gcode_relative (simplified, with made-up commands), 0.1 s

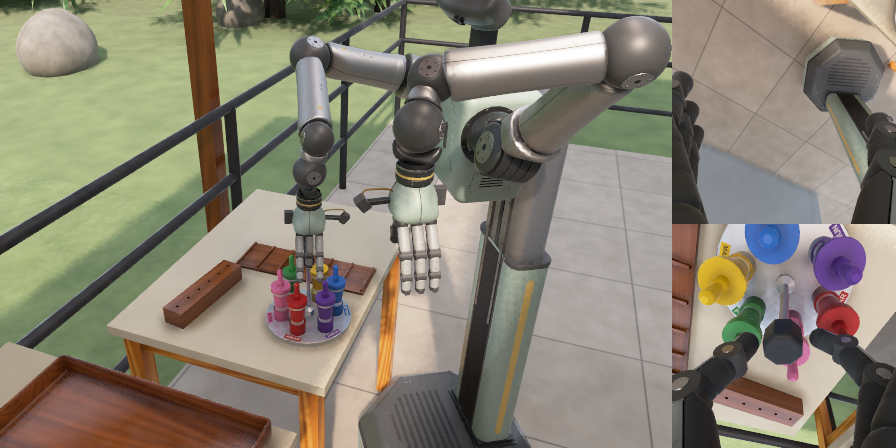R 453 49 191, 2 -2 -100, 9 100 -2, 39, tips 0 -29 145, 23 100 131, 0 28 147, -23 100 131. L 336 449 437, 0 0 -100, 0 -100 0, 126, tips 0 76 145, 23 -74 147, 0 -74 147, -23 -74 147. Base. Camera 605 1230 974, -16 -85 -50, -98 18 1

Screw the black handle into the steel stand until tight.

T1 G91 G1 X-0.3 Y-0.5 Z-0.3 A-0.3 B0.3 C11.2 S39.2
